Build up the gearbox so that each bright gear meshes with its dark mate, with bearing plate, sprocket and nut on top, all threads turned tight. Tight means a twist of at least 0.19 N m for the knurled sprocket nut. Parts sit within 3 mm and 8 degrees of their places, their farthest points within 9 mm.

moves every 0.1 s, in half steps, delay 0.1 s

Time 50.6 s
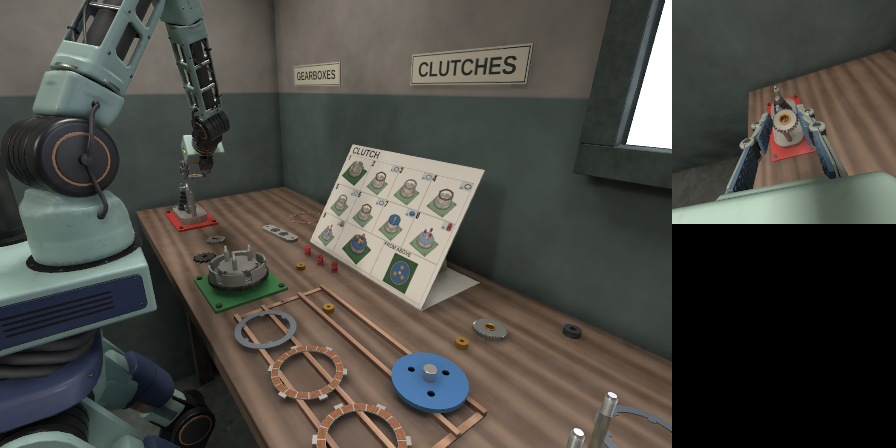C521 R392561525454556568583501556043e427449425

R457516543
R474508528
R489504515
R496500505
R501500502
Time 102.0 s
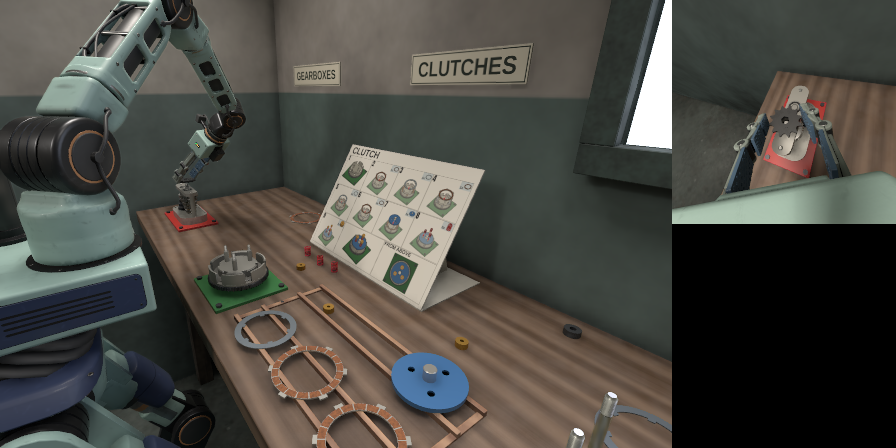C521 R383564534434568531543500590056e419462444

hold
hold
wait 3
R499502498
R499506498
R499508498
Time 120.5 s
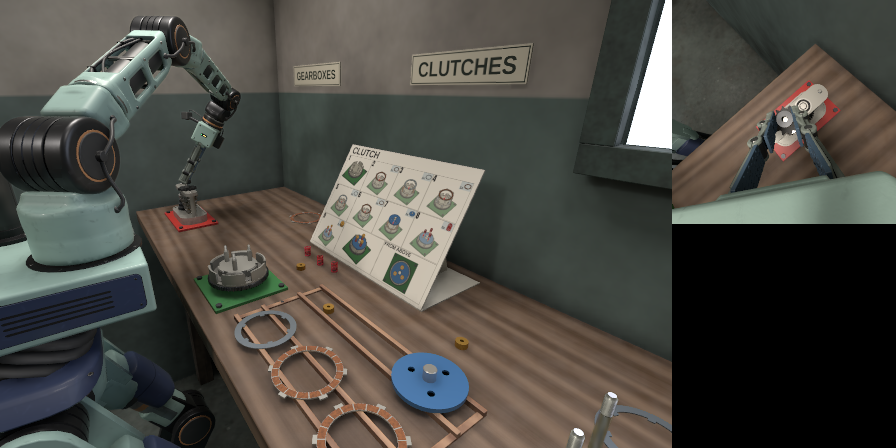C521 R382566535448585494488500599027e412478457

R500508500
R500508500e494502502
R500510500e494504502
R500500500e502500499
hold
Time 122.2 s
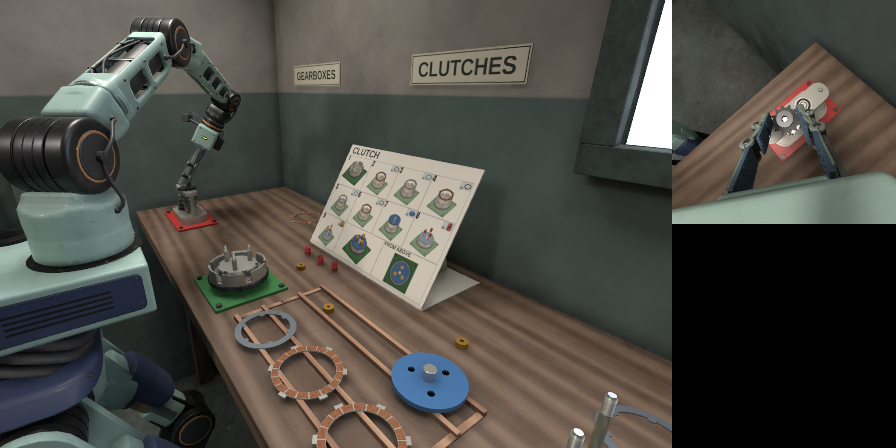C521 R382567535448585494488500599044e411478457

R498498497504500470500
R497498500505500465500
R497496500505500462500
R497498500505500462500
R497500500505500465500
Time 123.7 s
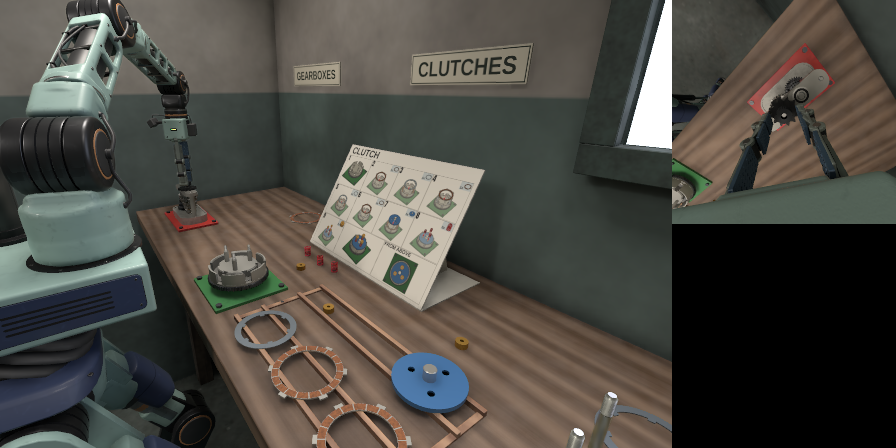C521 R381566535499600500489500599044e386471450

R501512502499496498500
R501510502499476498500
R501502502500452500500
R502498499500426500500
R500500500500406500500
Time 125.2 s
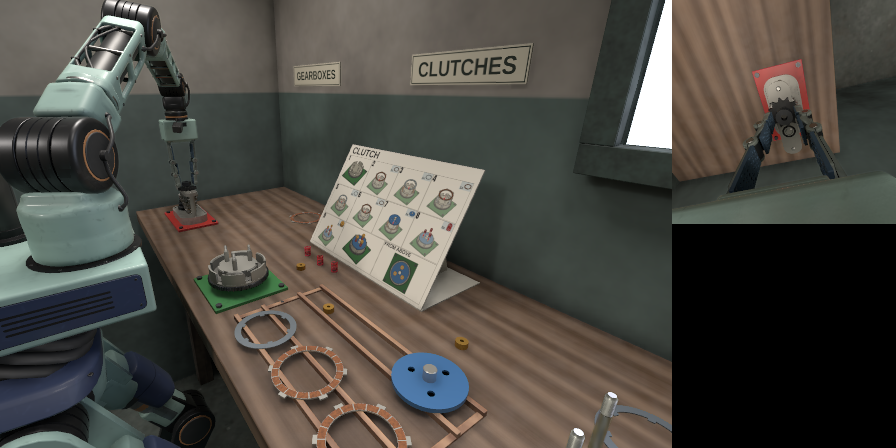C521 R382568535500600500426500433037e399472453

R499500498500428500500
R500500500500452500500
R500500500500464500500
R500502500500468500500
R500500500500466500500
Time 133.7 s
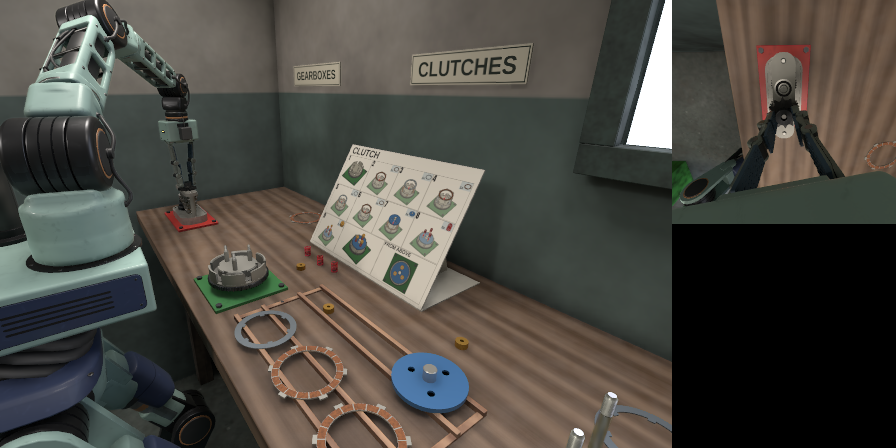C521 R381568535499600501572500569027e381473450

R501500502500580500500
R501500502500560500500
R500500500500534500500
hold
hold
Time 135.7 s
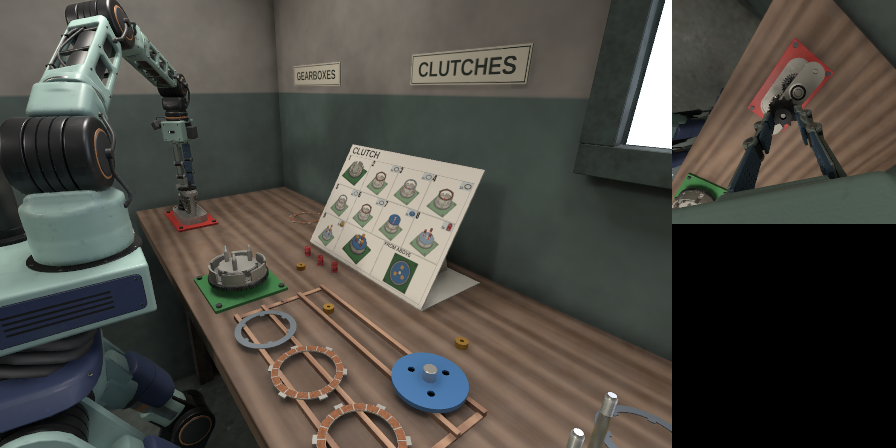C521 R382568535500600500496500600037e385472451

R500500500500396500500
R500500500500396500500
R500500500500398500500
R500500500500398500500
R500500500500398500500
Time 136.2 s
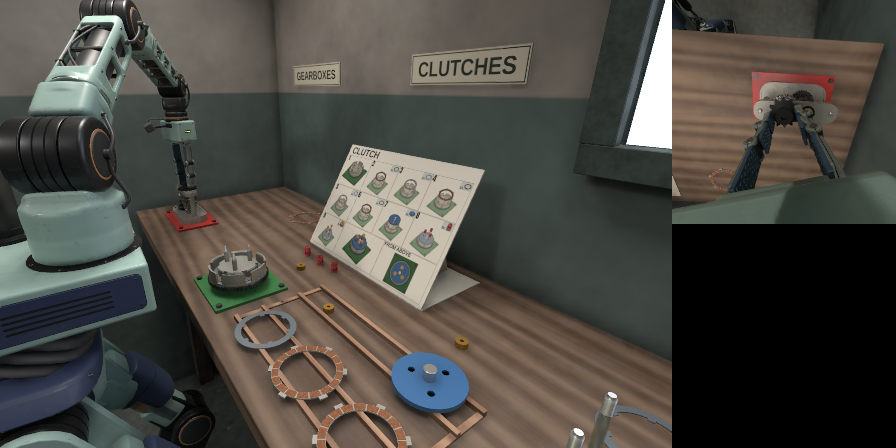C521 R382568535500600500415500553037e391471452

R500500500500396500500
R500500500500396500500
R500500500500396500500
R500500500500398500500
R500500500500398500500
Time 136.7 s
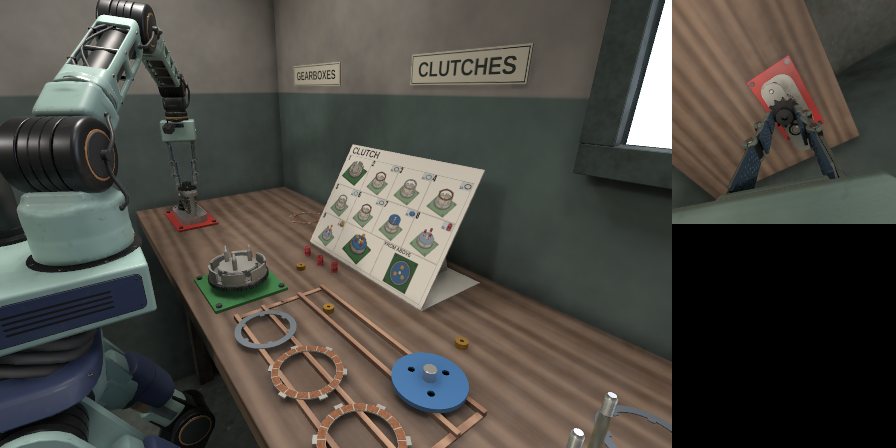C521 R382568535500600500413500451037e399472453

R500500500500396500500
R500500500500398500500
R500500500500396500500
R500500500500398500500
R500500500500398500500
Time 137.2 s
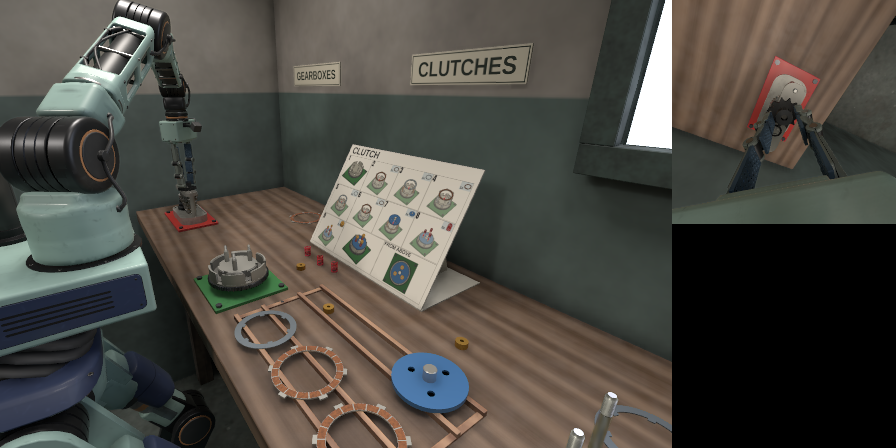C521 R382568535500600500483500401037e404473454

R500500500500398500500
R500500500500396500500
R500500500500398500500
R500500500501398502500
R500500500501396502500
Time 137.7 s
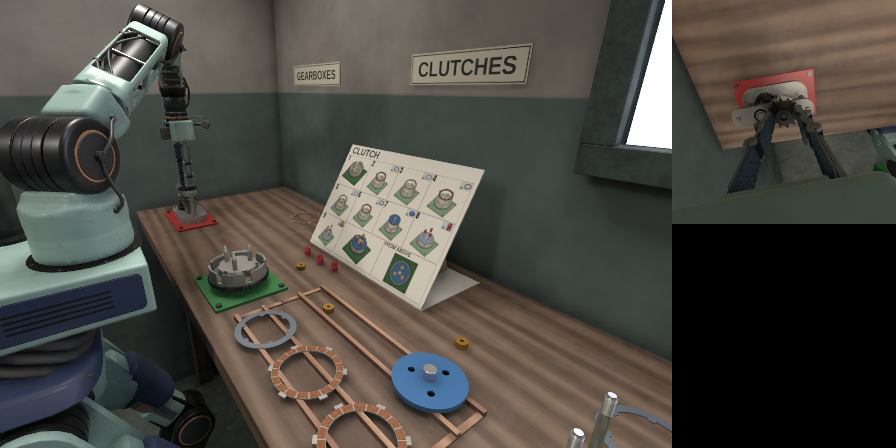C521 R382568535500600500572500431037e409476455

R500502500500398500500
R498502501502400499500
R500500500502414499500
R502498499500438500500
R500500500498466501500
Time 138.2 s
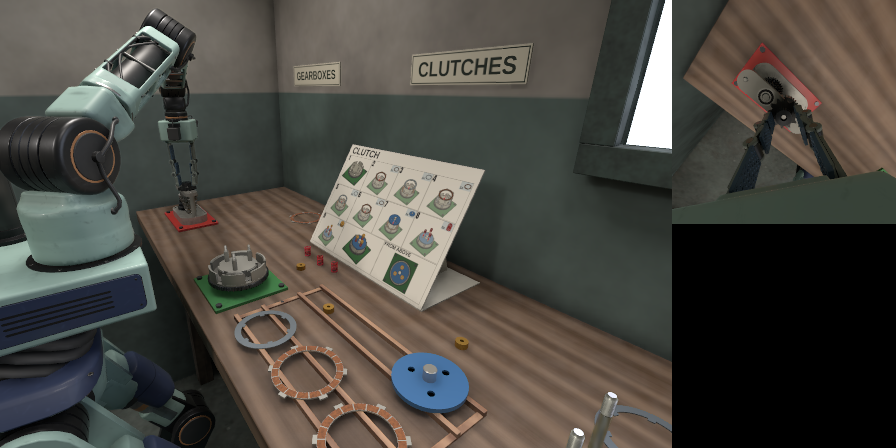C521 R382568535500600500599500511037e414478456

hold
R500500500
R500500500502500499486
R500500500
R500500500500500500500
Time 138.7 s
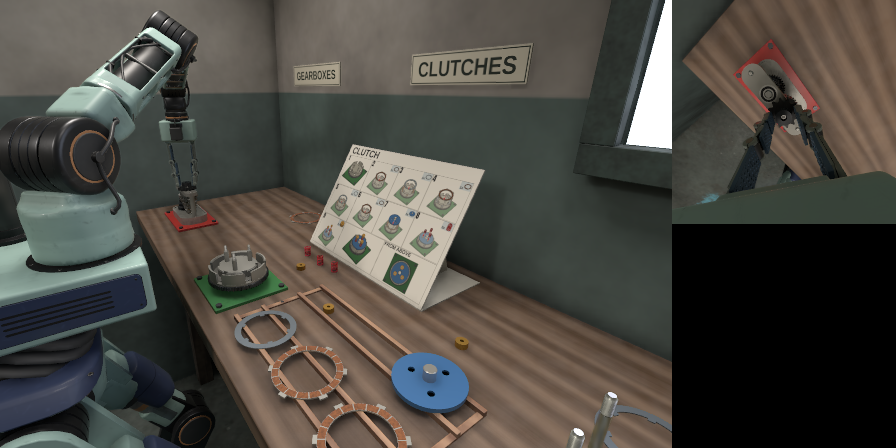C521 R382568535500600500598500520036e415479456

hold
hold
hold
R500500500500504500495
R500500500500524500500
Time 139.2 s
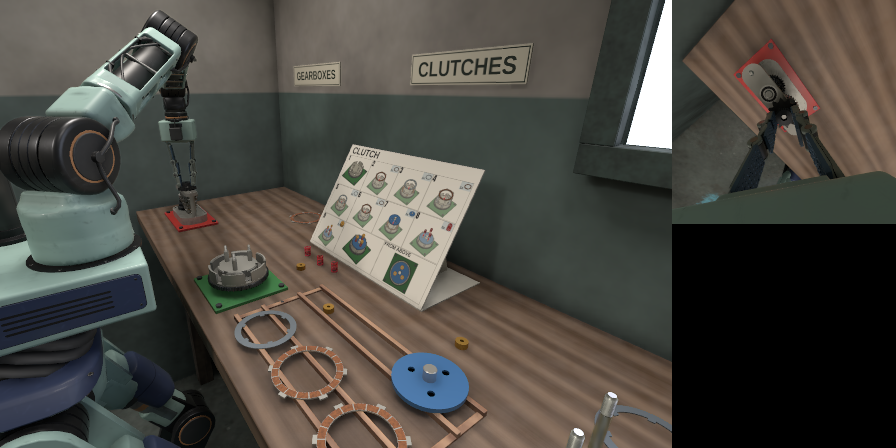C521 R381568535500600500598500519027e415479456

R500500500500548500500
R500500500500574500500
R500500500500594500500
R500500500500602500500
R500500500500604500500
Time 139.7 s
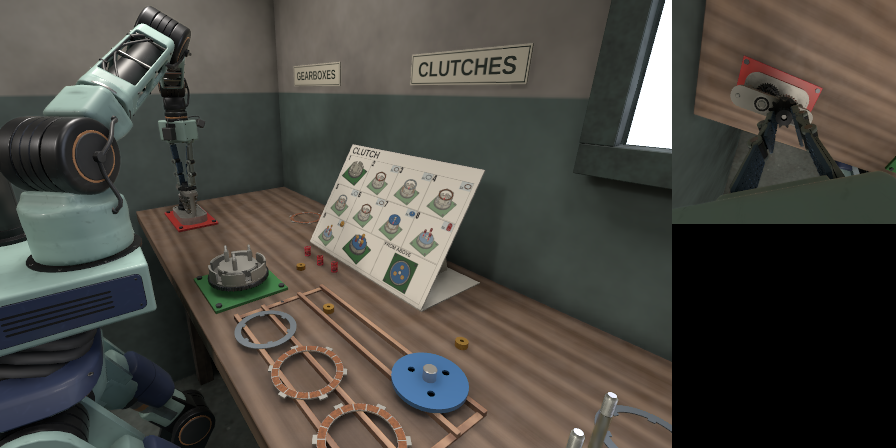C521 R381568535500600500591500458027e412477456

R500500500500604500500
R500500500500604500500
R500500500500602500500
R500500500500602500500
R500500500500604500500
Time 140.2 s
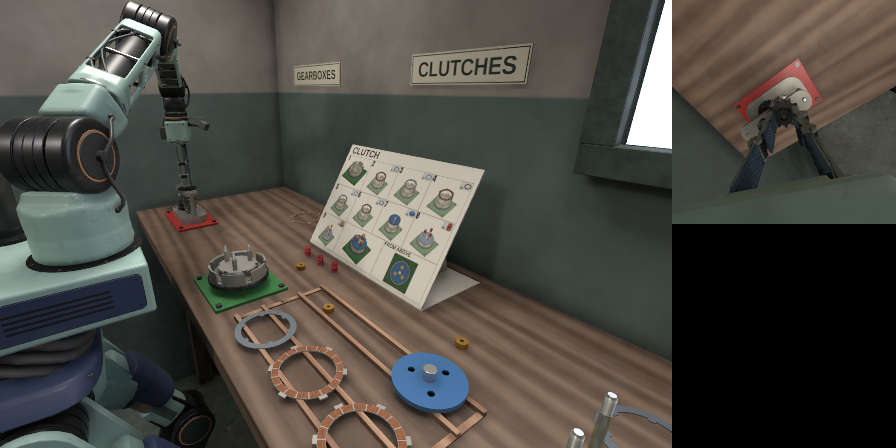C521 R382568535500600500507500400027e405474454

R500500500500604500500
R500500500500604500500
R501500502500602500500
R501502502500604500500
R501502502500602500500
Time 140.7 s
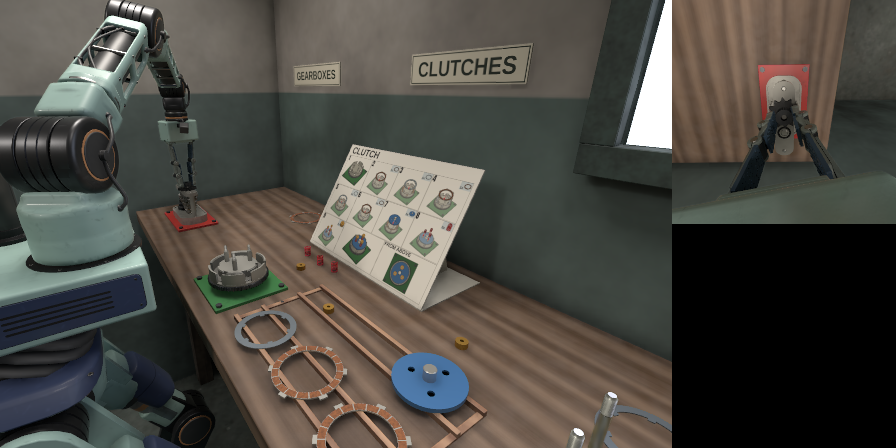C521 R381568535500600500428500431027e401472453

R501502502500604500500
R501502502500604500500
R501502502500604500500
R501502502500604500500
R501502502500602500500
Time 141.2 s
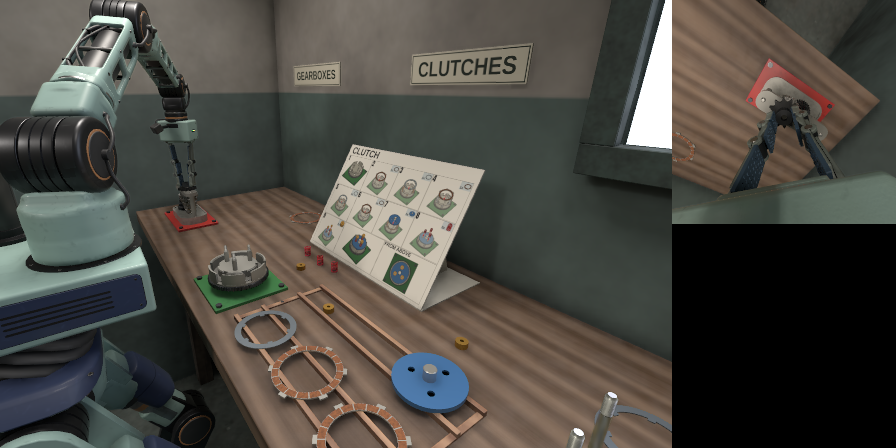C521 R381568535500600500402500522027e395472452

R501502502500602500500
R503502500500604500500e472500495
R503502500500602500500
R503502500500604500500
R503502500500602500500
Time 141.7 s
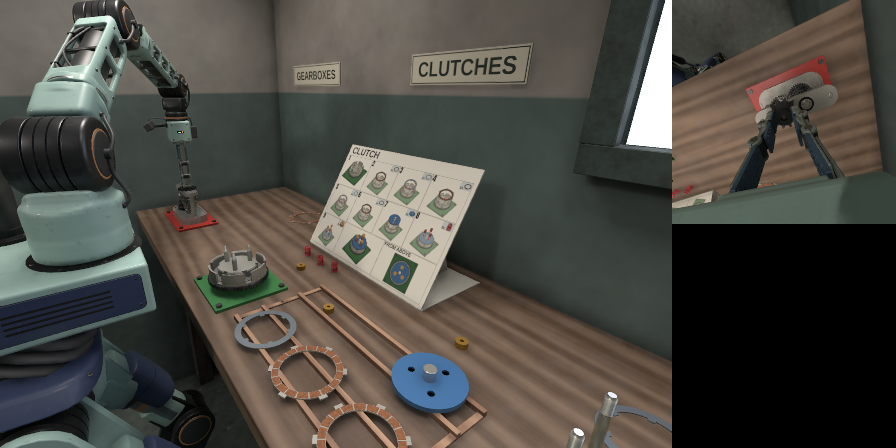C521 R381568535499600500462500593027e388472451

R503502500499604498500
R503502500499604498500
R503502500499602498500
R503502500499604498500
R503502500499604498500
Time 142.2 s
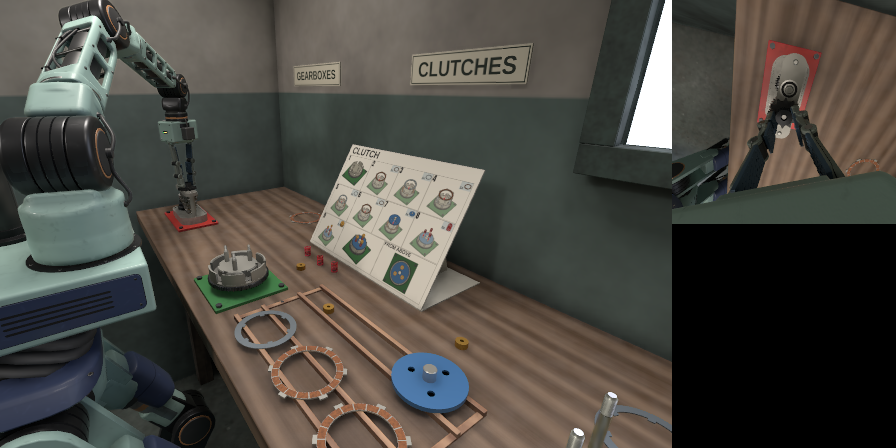C521 R381568535499600500556500583027e383473451

R503502500499598498500
R503502500500584500500
R503502500500562500500
R503502500500534500500
hold
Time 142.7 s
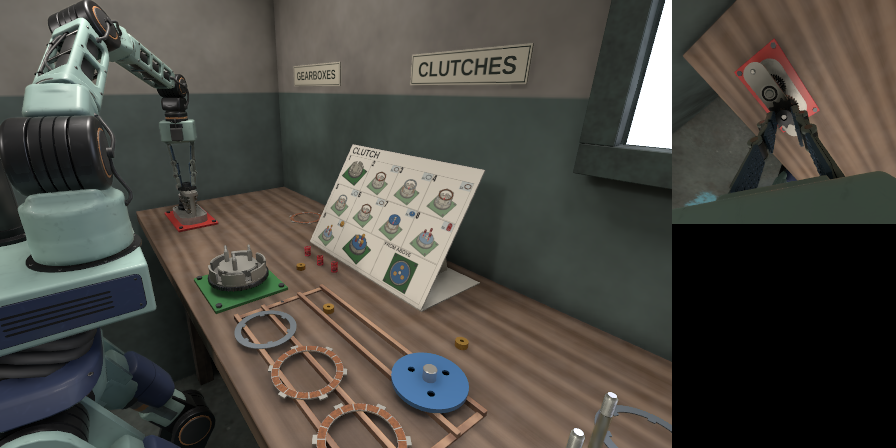C521 R381568535500600501598500520027e377474450

hold
R503502500500498500510
hold
hold
hold
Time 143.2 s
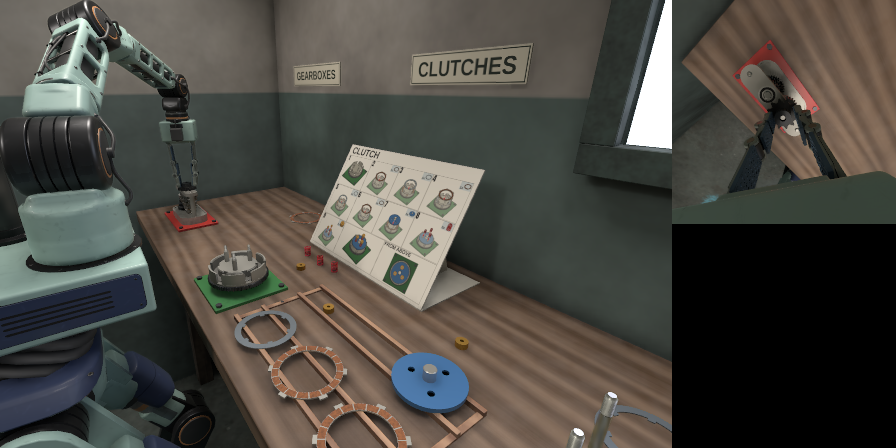C521 R382568535500600501598500520037e377474450

R499500498500496500500
R499500498499476498500
R500500500499452498500
R498500501500426500500
R500500500500406500500
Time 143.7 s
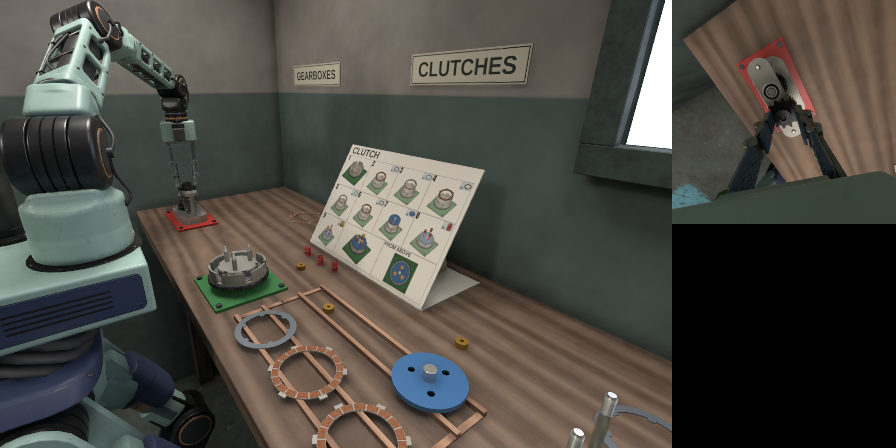C521 R382569535501600500590499544037e378474450

R502500499500398500500
R500500500500396500500
R500498500500398500500
R500500500500398500500
R500500500498396501500
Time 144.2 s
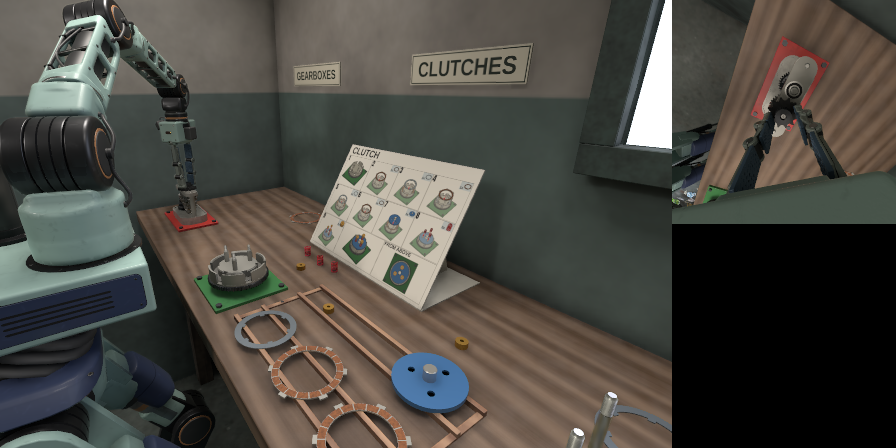C521 R382568535500600501506499600037e386472451

R500500500498398501500e517500503
R500500500500398500500
R500500500500398500500
R500500500500396500500
R500500500500398500500
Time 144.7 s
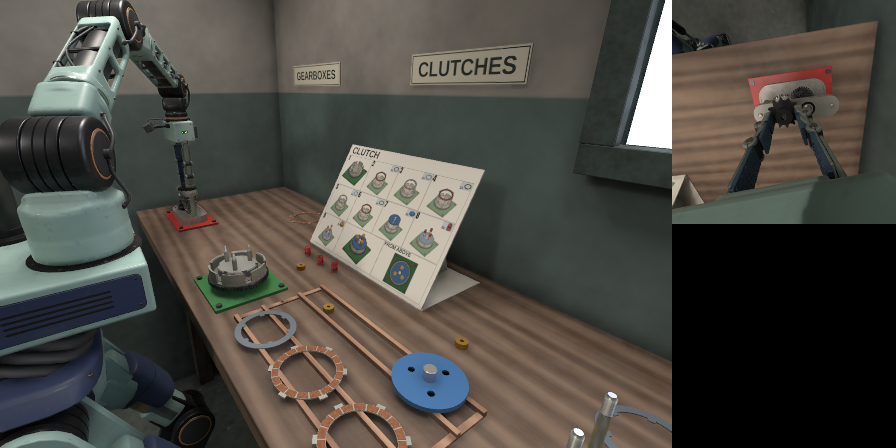C521 R382569535500600500420500561037e391472452

R500500500500398500500
R500500500500396500500
R500500500500396500500
R500500500500398500500
R500500500500398500500
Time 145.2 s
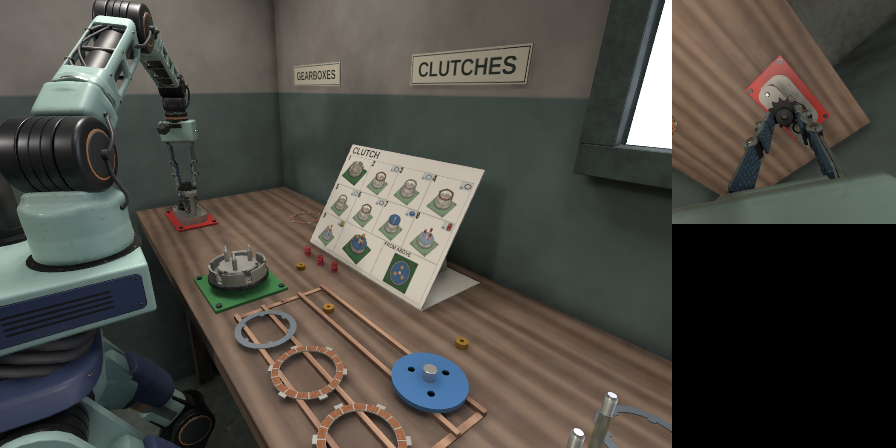C521 R382568535500600500403500477037e396472453

R500500500500398500500
R499500498500398500500
R500502500500398500500
R500502500500396500500
R500500500500396500500
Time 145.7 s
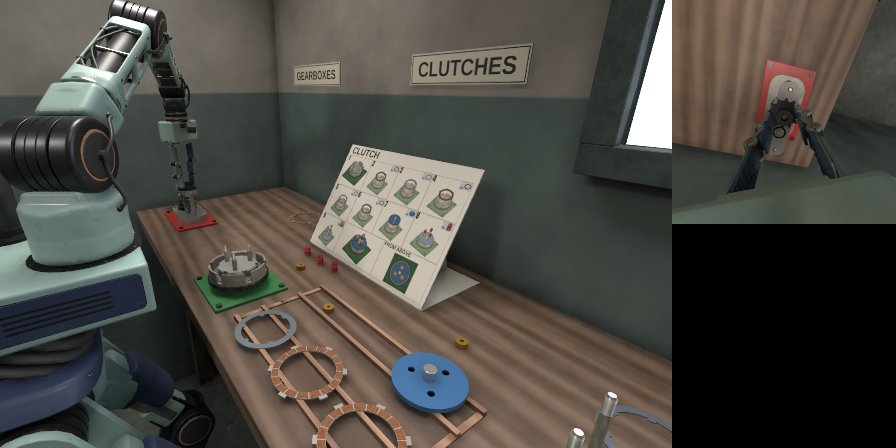C521 R382569535500600500464500407037e402473454

R500498500500398500500
R500500500500396500500
R500500500500396500500
R500500500500396500500
R498500501500396500500
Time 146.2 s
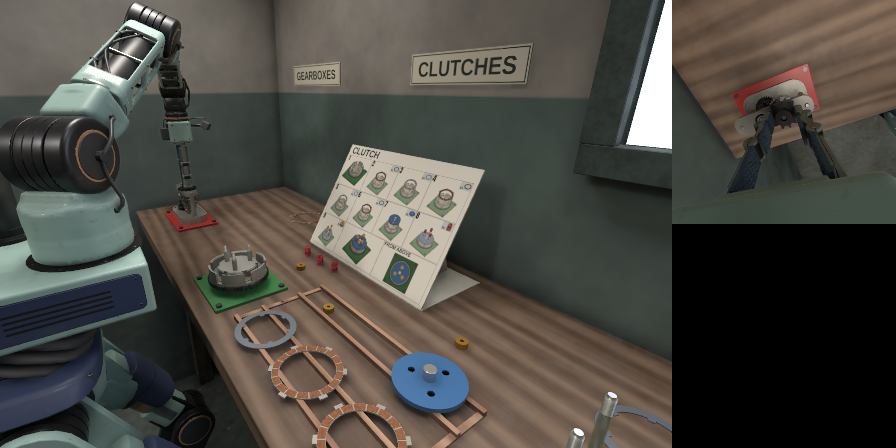C521 R382568535500600500557500418037e408475455

R500500500500398500500
R500500500500396500500
R500500500501400502500
R500500500501416502500
R502500499500436500500
